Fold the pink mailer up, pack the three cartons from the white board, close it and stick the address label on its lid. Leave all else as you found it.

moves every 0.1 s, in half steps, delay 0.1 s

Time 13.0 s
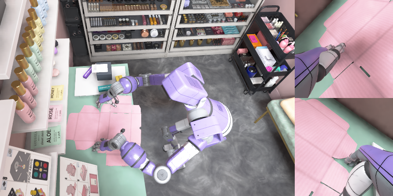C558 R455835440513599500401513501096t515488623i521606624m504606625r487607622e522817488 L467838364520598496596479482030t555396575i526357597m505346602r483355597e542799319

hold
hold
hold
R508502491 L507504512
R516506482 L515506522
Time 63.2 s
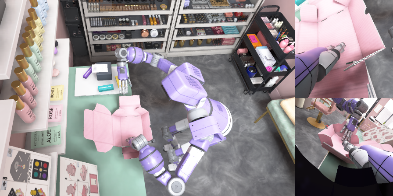C558 R485813471502599486508486401028t555604575i526640601m504653602r483645598e540800522 L511833360515593466541463417029t555396574i527357597m505347602r483355598e559800304

R520476397506516501500
R520474397506514501500
R516480421504510502500
R509490463501506502500 Lm500511511
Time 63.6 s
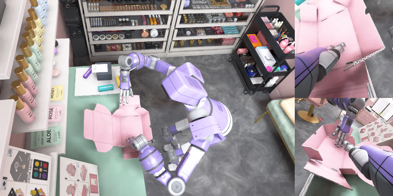C558 R489807449500600492497492400028t555604575i526640601m504653602r483645598e534801517 L511833360515593466541463417029t555396574i527357597m505347602r483355598e559800304

R503498490
hold
hold
Rt503498501i500502498
Rt519481511i499494506m500494505r500498502
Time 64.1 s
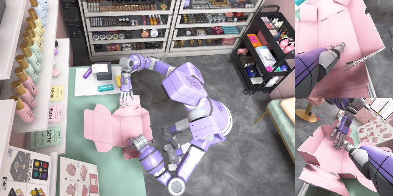C558 R490807447500600492496492400028t555604575i526640601m504653602r483645598e532802515 L511833360515593466541463417029t555396574i527357597m505347602r483355598e559800304

Rt522452530i497481516m500479516r501489510
Rt500424543i496471520m500469519r503477518 Lm499511511
Rt456410540i496472517m500465515r504470519
Rt445429521m500473508r503480511
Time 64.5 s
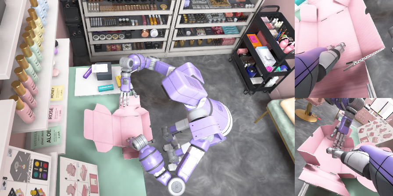C558 R490807447500600492496492400052t576561603i523623615m504634617r484633608e532802515 L511833360515593466541463417029t555396574i527357597m505347602r483355598e559800304

Rr502484506
Rt482481497r501492503
Rt491492498
Rt493497499
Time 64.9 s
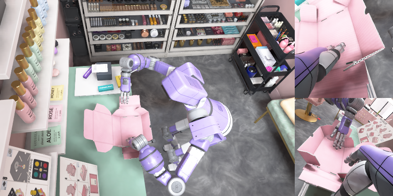C558 R490807447500600492496492400096t522491624i521606624m504607625r487608621e532802515 L511833360515593466541463417029t555396574i527357597m504347602r483355598e559800304

R503500495502506499500t495502500i500493501m500496500r500496500
R517500473509524495500t497509501i500492501m500491500r500491500
R533498451515544493500i500493501m500488500r500489500
R539496440518552491500t500507501i500495500m500495500r500495500
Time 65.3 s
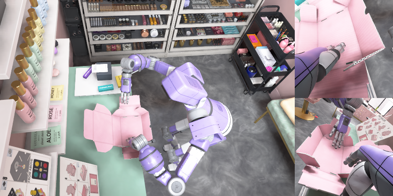C558 R492807444501600495487495401094t515492624i521599625m504603625r488603622e532801515 L511833360515593466541463417029t555396574i527357597m504347602r483355598e559800304

R539496440518554491500t500502500i500498500m499500500r500496500
R539498440518554491500t500511501i500494501m500498500 Lm500512510
R539498440517554489500t500502500i500499500m500497500e446468446
R539496440517556489500t500508501i500495500e444444445
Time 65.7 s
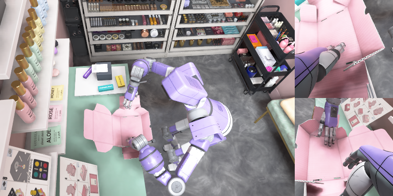C558 R501806432508599508450511414081t515500625i521595626m504597625r488595622e524798508 L511833360515593466541463417029t555396574i527357597m504347602r483355598e559800304

R539500443518554491500t500496499i500502499e445430441 Lm500513512
R544518439516554495500e450432430 Lm500512511
R547536437513552497500i500503500e457436424
R550548437513550500500t500498500e462442410
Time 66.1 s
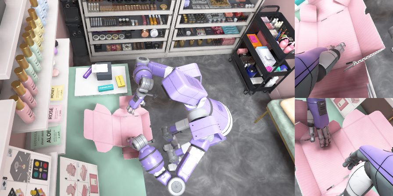C558 R510807419519597515421524443078t515501624i521593625m504594625r488595622e512785494 L511833360516593466541462417029t555396574i527357597m504347601r483355598e559800304

R551554436514550502500e465446392 Lm500511511
R550554437511550501500e476446386 Lm500512512
R545554444510546503500e487452390 Lm500512513
R528552468505526506500e497468428 Lm500512512
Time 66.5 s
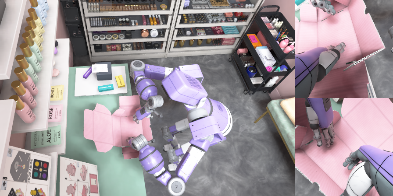C558 R521818406524595517406528479080t515499624i521595626m504594625r488595622e504772472 L511833360516593466541462417029t555396574i527357597m504347601r483355598e559800304

R510552490500508510500e501480466 Lm499512513
R500550500497500512500e500488484 Lm499511512
R496546498497498512500e500492484
R479528496e502492496
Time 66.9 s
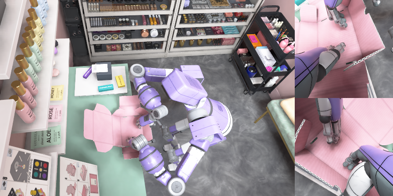C558 R525830401519597517403521491080t515499624i521594626m504594625r488595622e504767461 L511833360515593466541463417029t555396574i527357597m504347602r483355598e559800304

R462506494498500501500e499494518 Lm500510510
R458492495492500496500e500496538
R458484495487500493500
R458482495484500490500
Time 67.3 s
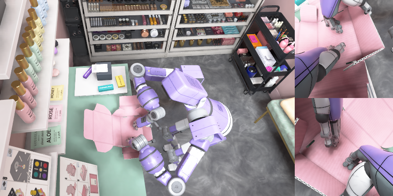C558 R519832400517598514402519490081t515498624i521594626m504594625r488595622e504766464 L511833360515593466541463417030t555396574i527357597m504346602r483355598e559800304

R461488496483500488500t500503500 Lm500510510
R476508502484500490500t500504500
R492524503485500491500t500505501 Lm500510509
R498532501t500506501
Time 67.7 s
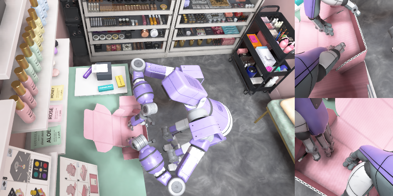C558 R512830400525597502404525487084t515496624i521594626m504594625r488595622e505768475 L511833360515593466541463417029t555396574i527357597m504347602r483355598e559800304

R498528501t499506501 Lm500511510
R498520501t498508501
Rt498509501m500502501 Lm500512511
R500516503500500497500t497509501 Lm501512512
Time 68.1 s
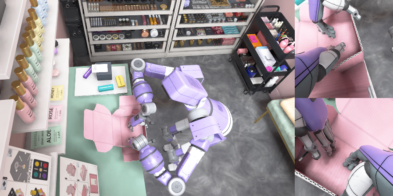C558 R512834399525597498404525486083t517496624i521594626m504593625r488595622e505771477 L511833360515593466541462417029t555396574i527357597m504347601r483355598e559800304

Rt497509501m500503501
Lm501511511
Rt497509501m500504501 Lm501512512
L500496497
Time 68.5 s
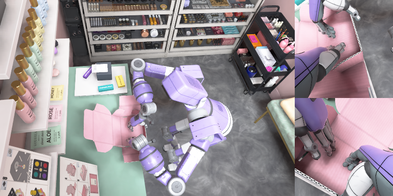C558 R512834399525597498404524486080t516498624i521594626m504592625r488595622e505771477 L511833360515593466541462417029t555396574i527357597m504347601r483355598e559800304

Rt497509502m500505502 L498470501
R498516501 L498442488495502497500
R497516502i500502499m500506501 L501420469503502500500m500498498
R497516502m500507501 L506414447511500504500m500492492
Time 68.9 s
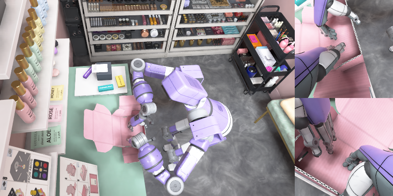C558 R511834399525597498404524486078t515499625i521594626m504591625r488595622e505771477 L511827359517592464540460417024t555396574i527357597m505358613r483355598e556798305

R496516501m500508501 L511420430515500506500m500490491
R493516501i500499500m500509501 L508436417519500508500m500493493
R493516501m500510501 L500458410520502509500
R493516501m500511501 L494484403520502509500e573482470
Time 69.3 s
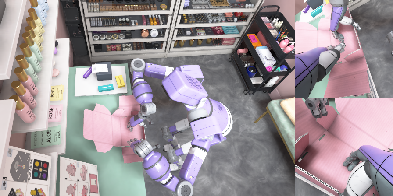C558 R511834399525597498404524486079t514499625i521595625m504591625r488595622e505771477 L513810345512596475541472413029t555396574i527357597m505348603r483355598e566790297

R493516501 L488506395523502510500e573488475
R493516501t499507500m501512501 L484518390523502510500e560494483
R493516501m501512501 L483524388523504510500e541498490
Rm501513501 L470538414522504511500
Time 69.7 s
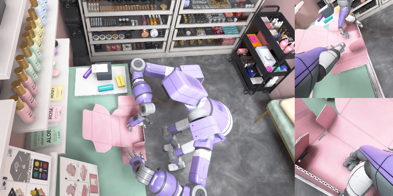C558 R509834399525597498404524486077t514500625i521594625m504591625r488595622e505771477 L511809324504600492541491409029t555396574i527357597m505347602r483355598e581788291

R496516501m501514501 L448562454519504508500
Rt500504501 L434580481519504505500
Rm501515501 L427586489519502505500
Rt500503500 L426588490518502506500
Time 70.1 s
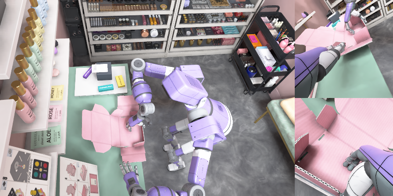C558 R509834399524597498404524486076t514502624i521594625m504591625r488595622e505771477 L501820312498600509538509408029t555396574i527357597m505347602r483355598e577793293

Rt501503500m501516500 L424586491518504506500
Rt501502500 L430580505517506505500
Rm501517500 L439570526515506506500
Rt500501501 L447560552512508506500
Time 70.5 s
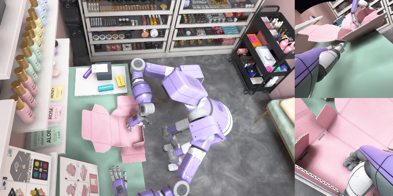C558 R508834399524597498404524486076t515502624i521594625m504592625r488595622e505771477 L486839311494597525536525410029t555396574i527357597m505347602r483355598e560801303

Rt500500501m500518500 L456550576511510504500
Rm500518500 L468534566507510502500
Rm500519499 L484514531
Rt500502500
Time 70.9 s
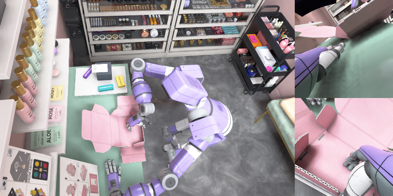C558 R509834399524597498404524486079t515499625i521594625m504592625r488595622e505771477 L477849325493594534529534410029t555396574i527357597m505347602r483355598e549805314

Rm500520500 L499502498
Rm501520500
Rm501520499
Rm501521499
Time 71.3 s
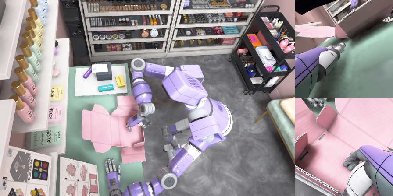C558 R509834399524597498404524486079t515499625i521594625m504592625r488595622e505771477 L477849325493594533528534410029t555396574i527357597m505347602r483355598e549805314

L496504501
Rm500521499
hold
hold
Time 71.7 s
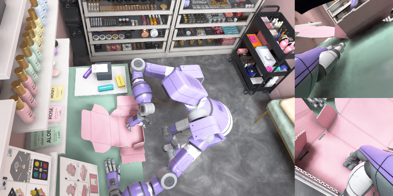C558 R509834399524597498404524486080t515499625i521594625m504594625r488595622e505771477 L476850325493594533528534410029t555396574i527357597m505347602r483355598e548805314

hold
Rt501503500 Lt501501500r499498498
Lt504505499
Lt505505499
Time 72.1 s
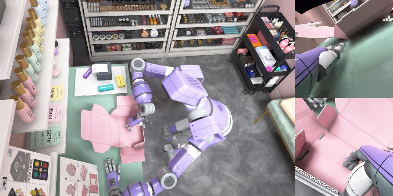C558 R508834399524597498404523486080t515500625i521594625m504596625r488595622e505771477 L476850325493594533528534410029t556396574i527357597m505347602r483355597e548805314

Lt506506499
Rt500501500 Lt510507498
Rt499500500 Lt513508498
Rm500518500 Lt516510497
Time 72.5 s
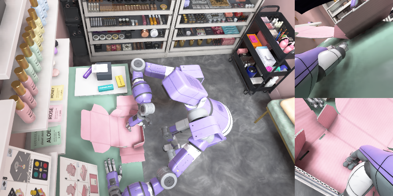C558 R508834399524597498404523486079t516501624i521594625m504596625r488595622e505771477 L476850325493594533528534410036t562403573i527357597m505347602r482354597e549805314

Lt517511497
Rm500517500 Lt516513496
Lt514512496
hold
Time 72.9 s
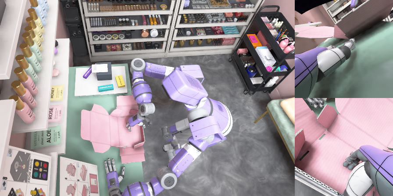C558 R508834399524597498404523486080t515500624i521594625m504595625r488595622e505771477 L476850325493594533528534410049t582415569i527357597m505347602r482354597e549805314

hold
L492502529500502500500
Rm501516499 L486504560500504500500
Rt499501500 L483506572500506500500e500518510
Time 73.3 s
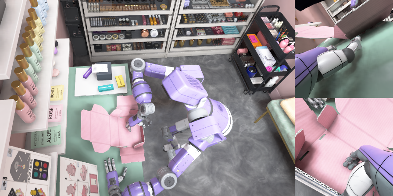C558 R508834399523597498404523486080t515500624i521594625m504595625r488595622e505771477 L476850328493594533528534410057t591424566i527357597m505347602r482354597e549806315

L484506569502506499500e494512512
L484504566503506498500t500500501
L487500561502504493500
L497494548503500482500
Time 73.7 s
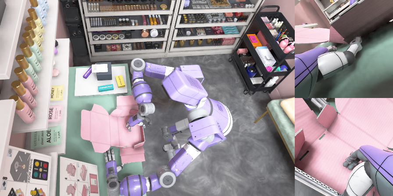C558 R508834399524597498404523486081t515499624i521594625m504595625r488595622e505771477 L473850343496594534524534409057t591424566i527357597m505347602r482354597e548809318

Rm500515500 L508488532506496469500t499501501
L512486524510496464500t503506500
Rt500502501 L513486526510496464500t506510499
L512484531509496463500t507511499
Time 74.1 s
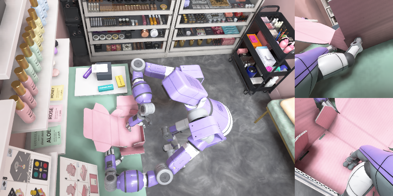C558 R508834399523597498404523486081t515499624i521594625m504595625r488595622e505771477 L475848351513592538532532411059t591426568i526357597m505347602r482354597e544808321

L513484533507498464500t507510498
L520480528505502471500t503504499
Rt499504500m500514500 L528474519501504479500t498497500
Rt499505501 L533470512498508484500t496494501
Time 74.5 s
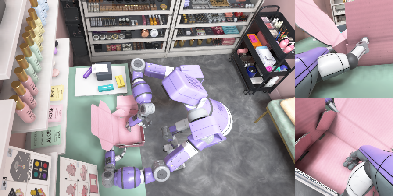C558 R508834399524597498404523486082t515497624i521594625m504595625r488595622e505771477 L480844358536583543541527413072t600439567i526357597m505347602r482354597e541807324

L534468514497510487500
L520476522495506491500e510496487
Rm501514500 L505488535493504498500
Rt500504500m501513500 L493500539492504509500t501495492
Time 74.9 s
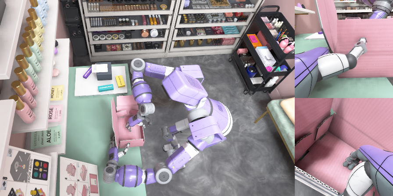C558 R508834399524597498404523486081t515499625i521594625m504595625r488595622e505771477 L487837361546580539539521410067t596433568i524357597m505347602r482354597e544808321

L484510538491506517500t501496494
L481518528491508527500t500495494i503501501
Rm501513501 L482520517491510530500t499495496i502501501
L489518509492508522500t499495495i502501501
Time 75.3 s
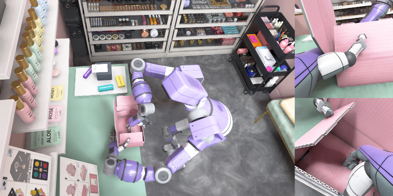C558 R508834399524597498404523486079t515500624i521594625m503595625r488595622e505771477 L484838368537587533533521408065t599431561i524356596m505347602r482354597e544808322

Lt498494496i504502502
Rm502512501
hold
Rt500502500
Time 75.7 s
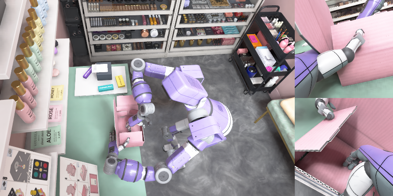C558 R508834399523597498404523486079t515500624i521594625m503595625r488595622e505771477 L483839368530590532529523407061t600427553i525356595m505347602r482354597e544809322

Lt498496497
Lt506514509
Rt500501501 Lt500513522
Lt496511523
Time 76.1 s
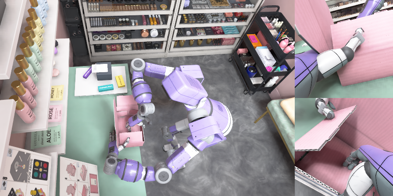C558 R508834399523597498404523486079t515500624i521594625m504595625r488595622e505771477 L483839368530590532529523407062t602428552i525356595m505347602r482354597e544809322

Lt494505518
Rm502512500 Lt494502513
Lt493497510
Lt491495510
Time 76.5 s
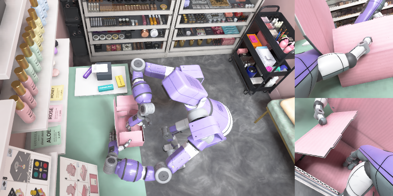C558 R508834399523597498404523486081t515499625i521594625m504595625r488595622e505771477 L483839368531590531530522407074t603441568i525357596m505347602r482354597e544809322

hold
Rt500503500
hold
L498510504
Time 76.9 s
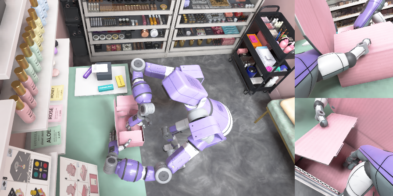C558 R508834399524597498404523486080t515499625i521594625m504595625r488595622e505771477 L483839369530590532530522407072t601438571i525357596m505347602r482354597e544809322

hold
Rt500502500m502511501
hold
R503504500t500495500i500506500m502517499r500506500
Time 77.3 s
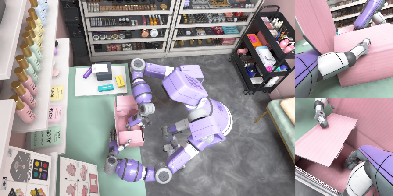C558 R508834399524597498404523487079t515500624i521594625m504595625r488595622e505771477 L483839369530590532530523407071t600438572i525357596m505347602r482354597e544809322

R504482502t500488499i500508501m503525498r500508500
R503452500t500487498i500507500m502525496r500508500e503468508
R506420501i500505499m499504499r500507500e507448505
R505420496500492500500t500498499i500504499m498490501e507452502 Lt495495501e500496500
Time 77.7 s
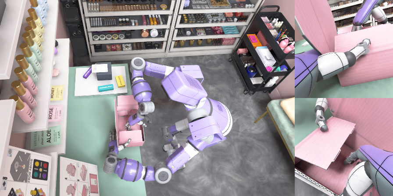C558 R509828399526597498404525486096t515490624i521602625m506618624r488602622e505767478 L483839369530590531529522407072t600438572i526356596m505347602r482354597e544809322

R500436487501478502500m498488502 Lt494493499
R495460478501462504500m499492501 Lt495493498
R490474472499454506500
R489480470501448507500 Lt493494503
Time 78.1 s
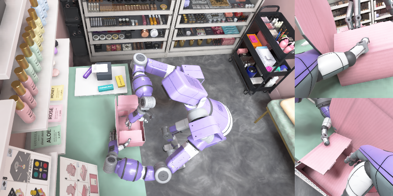C558 R509814397524597503407524471096t515488623i521606624m504608625r487607622e506760478 L483839369530590530529522407070t600436568i526356595m505347602r482354597e544808322

R489484470501448507500 Lt493497507
R491482466499446506500
R493484462499446506500i503504499e498496488 Lt493500514
R496492470499460506500i504507498m501502500 Lt490498515
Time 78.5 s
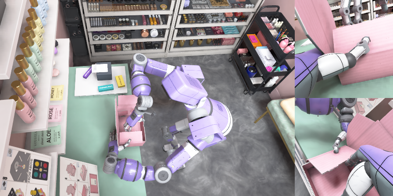C558 R506810391516598511424520438096t515488623i516600626m503605625r487607622e506760477 L483839368531590531528522407073t602440567i526357597m505347602r482354597e543808322

R499500483500478503500i505509497 Lt488494516
R501504492i506511497m503506500 Lt485491517
R502506496500496497500i506511496m503506499 Lt480487519
Ri507512496m503506499 Lt478483518
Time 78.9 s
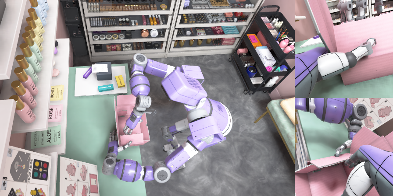C558 R505808388510599513435516426096t515488623i518600626m503603626r487607622e506759476 L483838368533589532527524407080t607448570i526358598m505347602r482354597e542808323

Ri507512496m502506498
Ri508512495m502506498
Ri507513495
R502510493i507512495m501504499
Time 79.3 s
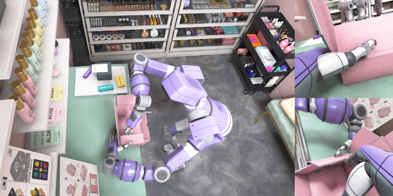C558 R505807389510599512435516426096t515488623i520603625m505606625r487607622e506759476 L483838368534588533527525407079t606446572i526358598m505347602r482354597e542808323

Ri507512495
Ri506513494
hold
Ri506513494m500502499
